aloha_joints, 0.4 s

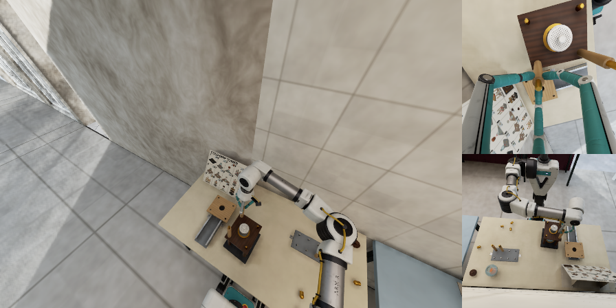R joints 100 2 -87 82 -80 93 128, 432 179 314, -2 3 -100, -66 75 4, 16, tips 0 -15 198, 11 6 198, -13 7 198. Torso joints 403. Base. Camera 60 38 1149, 60 35 -71, 50 -87 0
[1.743, 0.037, -1.522, 1.423, -1.402, 1.619, 2.241, 0.09, 0.000, -0.015, 0.198, 0.011, 0.006, 0.198, -0.013, 0.007, 0.198, 0.403, 0.000, 0.000, 0.000]

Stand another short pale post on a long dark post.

[1.728, 0.040, -1.533, 1.433, -1.415, 1.604, 2.244, 0.00, 0.000, 0.003, 0.192, -0.013, -0.008, 0.186, 0.012, -0.009, 0.186, 0.403, 0.000, 0.000, 0.000]
